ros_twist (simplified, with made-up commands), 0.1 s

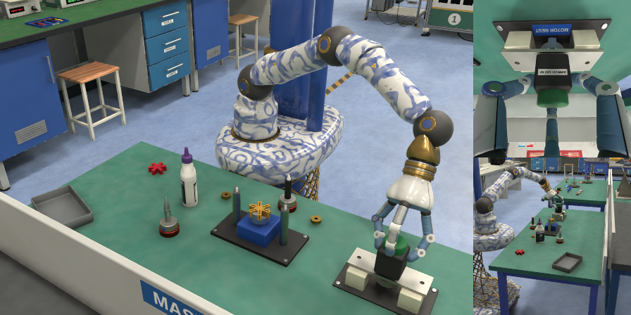R 445 550 105, 58 -1 -82, 43 85 30, 51, tips 0 -34 146, 32 18 146, -26 15 145. Base. Camera 1182 668 715, -72 -48 -50, -55 84 -1

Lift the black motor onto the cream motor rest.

twist: {linear: {x: -0.007, y: 0.003, z: -0.009}, angular: {x: 0.00, y: 0.00, z: 0.00}}
gripper: {position: 0.055}
thumb: {thumb_x: 0.000, thumb_y: -0.016, thumb_z: 0.002}
index: {index_x: 0.019, index_y: 0.014, index_z: 0.003}
middle: {middle_x: -0.020, middle_y: 0.016, middle_z: 0.006}
cmd_vel: {linear: {x: 0.000, y: 0.000}, angular: {z: 0.00}}
